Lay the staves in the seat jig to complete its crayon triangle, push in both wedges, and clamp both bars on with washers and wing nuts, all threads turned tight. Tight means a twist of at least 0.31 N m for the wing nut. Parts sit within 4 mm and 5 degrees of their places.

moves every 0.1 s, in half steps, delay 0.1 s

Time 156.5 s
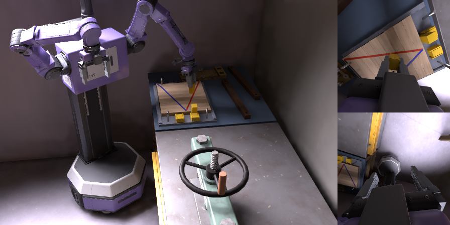C535 R423688581500600500420500440094e346655605 L527767695513599489433501426027e469646699

L420500349498602501500e468494489
L423506358498596501500
L434514382498580501500
L448522406498562501500
L466524438498540501500
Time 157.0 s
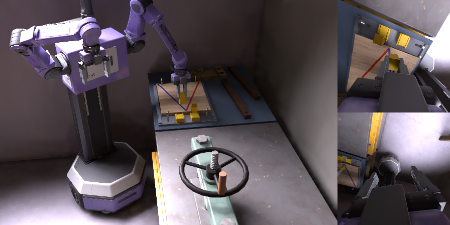C535 R423688581500600500420500440094e345655604 L514768671505599484403501474027e464646696

L480524465498524501500
L492516484
L498510494
L499504498
hold
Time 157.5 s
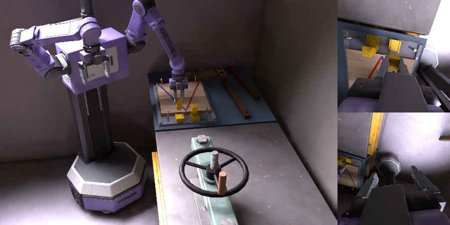C535 R423688581500600500420500440094e345655604 L511772665503598483401501489027e468648694

hold
L499504498503500501500
L501510497505500502500
L502516495511500502500
L504522492514500503500
L501528491516500503500
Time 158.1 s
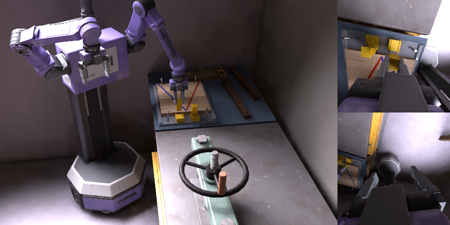C535 R423688581500600500420500440094e345655604 L511773664502599485401500488027e468649692

L502532493513498501500
L500532496
L500530500
L500526500
L501524502
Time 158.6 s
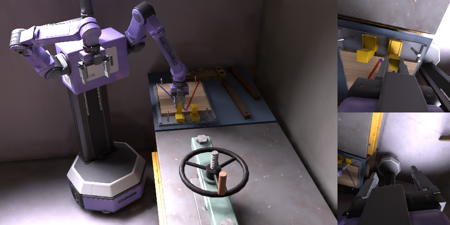C535 R423688581500600500420500440094e345655604 L511780663501600493401500488027e469655684

L501520502
L501516502e505510492
Le502508493
hold
hold
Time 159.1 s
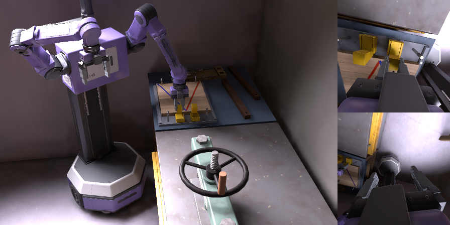C535 R423688581500600500420500440094e345655604 L511783663501600493401500488027e470656683

hold
hold
L500500500
hold
L500500500500500500522
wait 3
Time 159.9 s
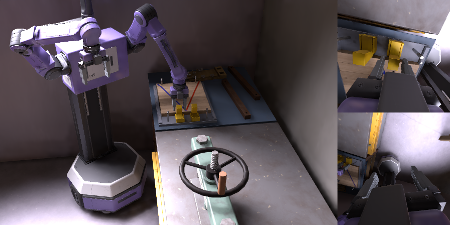C535 R423688581500600500420500440094e346655604 L511783663501600493401500488049e470656683

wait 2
L500492500
L500484500
L500468500
L505454502
L520442507
L541438519497500499500
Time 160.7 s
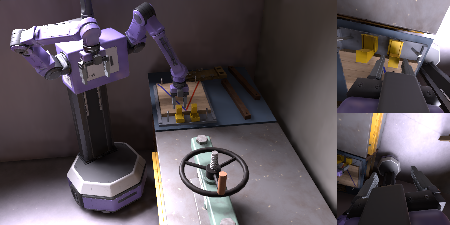C535 R423688581500600500420500440094e346655604 L511779663501600493401500488049e467654684

L577442533494498500500
L610452548489498500500e556490547
L638462559487496499500e582500553
L651470567486496497511e591510555
L656474569486494497500e597518560
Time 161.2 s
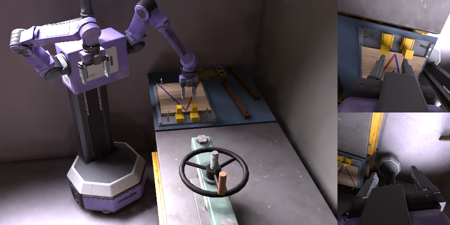C535 R423688581500600500420500440094e345655604 L527768670501599488401499487049e472651692

L657476571486496497500e596526562
L657474571486496497500
L659474570486496497500
L658474569488494496500
L658476569488494496500
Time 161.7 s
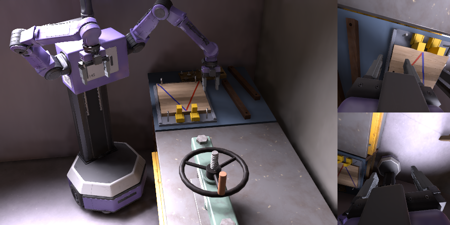C535 R423688581500600500420500440094e345655604 L558762684502598478401499484060e492656705

L658478569485494495500e586576559
L653482566485496495500
L638492559488496496500
L615506549490496495500
L577516535
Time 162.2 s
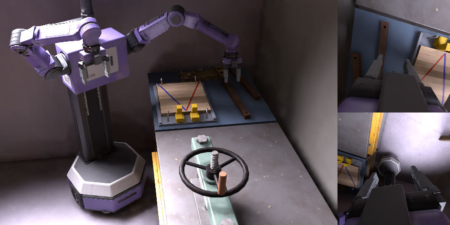C535 R423688581500600500420500440094e345655604 L591758698505595469402499481060e512676719

L544520520
L519516506
L506510500
L503506497
hold
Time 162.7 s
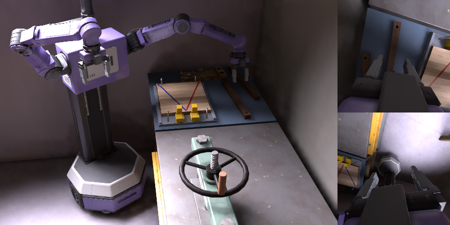C535 R423688581500600500420500440094e345655604 L599762702507594467402500480060e516683721

hold
hold
hold
L498510505
L496526512
L494552524498498501500
